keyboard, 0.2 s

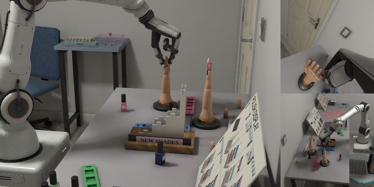R 105 402 1563, 3 100 5, 99 -4 15, 2, tips 22 50 176, 23 82 178, 10 64 89, -14 61 80, -31 59 72. Base. Camera 627, 0 33 94, 100 1 0

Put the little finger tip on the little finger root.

> f6 x2
